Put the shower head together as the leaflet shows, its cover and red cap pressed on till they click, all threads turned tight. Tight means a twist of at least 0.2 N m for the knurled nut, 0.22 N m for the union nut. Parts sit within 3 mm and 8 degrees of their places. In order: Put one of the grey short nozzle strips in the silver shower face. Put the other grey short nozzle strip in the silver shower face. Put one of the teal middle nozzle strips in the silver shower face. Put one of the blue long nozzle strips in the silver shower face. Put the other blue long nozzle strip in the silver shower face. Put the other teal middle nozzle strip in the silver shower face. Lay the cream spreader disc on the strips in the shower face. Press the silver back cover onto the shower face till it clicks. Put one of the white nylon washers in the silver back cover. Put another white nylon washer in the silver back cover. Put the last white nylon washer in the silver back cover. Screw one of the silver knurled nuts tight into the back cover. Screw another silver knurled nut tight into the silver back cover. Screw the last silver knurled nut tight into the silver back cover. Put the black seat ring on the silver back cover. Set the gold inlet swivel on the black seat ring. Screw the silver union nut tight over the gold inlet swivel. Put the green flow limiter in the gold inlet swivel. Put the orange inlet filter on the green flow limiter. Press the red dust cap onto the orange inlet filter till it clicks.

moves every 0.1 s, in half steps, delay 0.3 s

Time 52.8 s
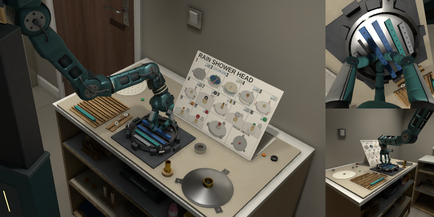C538 R500778579488598486403492525015t500486652i517510653m489506652e436713555

R498508501496502505500
R500510500
R500512500
R500512500
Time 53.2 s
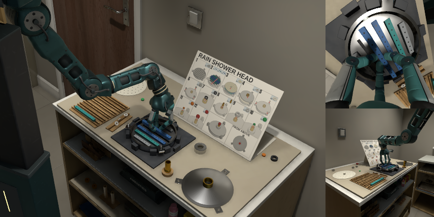C538 R500779579486598485404490525015t500486652i517510653m489506652e437712556

R500510500
R499506498
hold
R500502500
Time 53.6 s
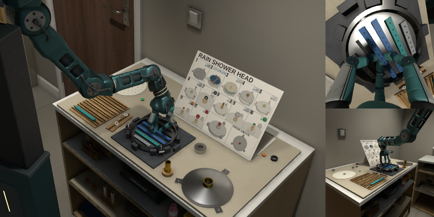C538 R500782579485598484404490526015t500486652i517510653m489506652e438711556

hold
hold
hold
Rt500499500i497498498m500500499
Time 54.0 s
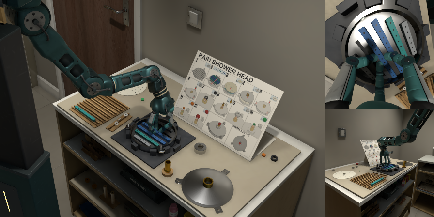C538 R500782579486598484404490526014t500486651i517510653m489506652e438711556

Rt500495501i500500499m496503500
Rt500493501i501501500m493504501
Rt500492501m492504501
Rt500493502i501501500m493504501
R500500500t500494502m494504501
R500490500t500495502
R500480500m496502501
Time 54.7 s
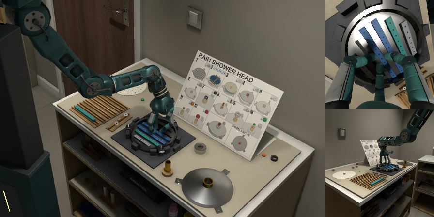C538 R500782579486598484404490526023t500480651i518510653m483510652e438711556

R500472500t500500499m500500501
R500472500t500502499m502499500
R500484500
R500494500
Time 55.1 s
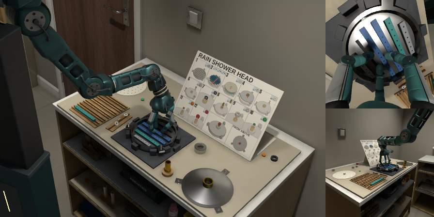C538 R500779579486598484404490525031t500476653i519511653m479512653e437712556

Rt500501500
hold
R498498501t500499500i501501500m499500500
R494484502
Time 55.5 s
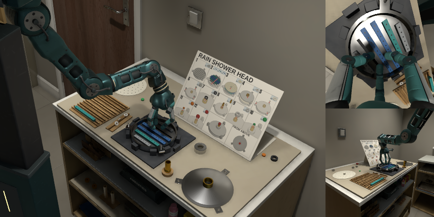C538 R500776579486598484404490525028t500478652i519511653m481511653e437712555

R484470505502500499500
R452474516503500498500
R420486527505500496500
R404494532505500496500
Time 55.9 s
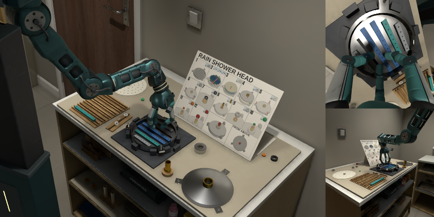C538 R499774580486598485404490526029t500477652i520511653m480511653e435713555

R399498535505500496500
R399500535505500496500
R399500535506500495500
R399502535506500495500
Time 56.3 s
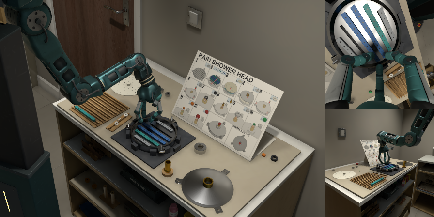C538 R482771586489599488403492525030t500477652i520512653m480512653e422718551

R399502535505498496500
R399500535505498496500
R399500535508500497500
R400500537508500497500
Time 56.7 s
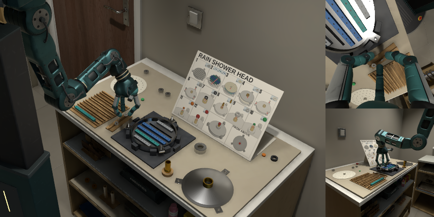C538 R460771594494600492403496525030t500477652i520512653m480512653e411721546

R400502537505500496500
R405504533505500496500
R417508529506500498500
R446516521
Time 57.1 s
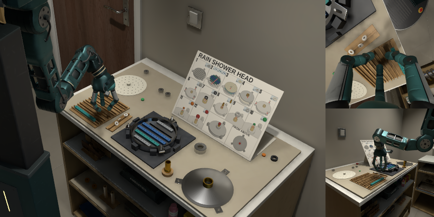C538 R435771603499600497403499524030t500477652i520512653m480512653e406721545

R474522512501500502500
R491516504
R498506501
hold
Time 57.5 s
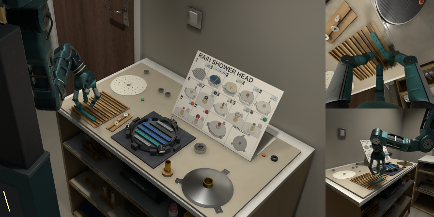C538 R422773608501600500403501524030t500477652i520512653m480512653e404721546

hold
R500512500
R500526497500498500500
R500532497
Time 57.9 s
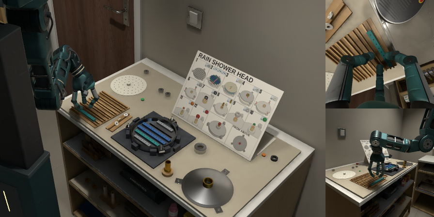C538 R422775608500600500403500524030t500477652i520512653m480512653e404721546

R502532499
R500526500
R500518500
hold
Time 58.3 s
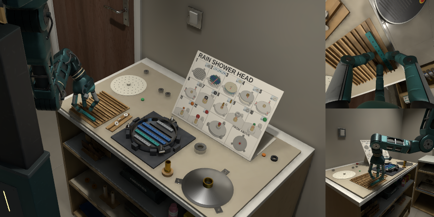C538 R422780607500600500403500523030t500477652i520512653m480512653e404721546

R500502500
hold
hold
Rt500504500i495497500m505497500
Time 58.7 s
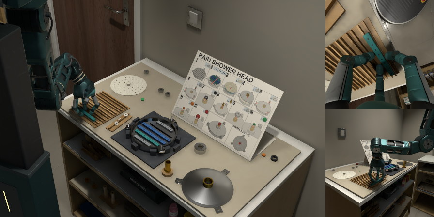C538 R422783608500600500403500523030t500477652i520512653m480512653e404721546

hold
Rt500504500m505497500
Rt500504500i495497499m505497499
Rt500504500i499500499m501499499
Rt500505500
Rt500505500
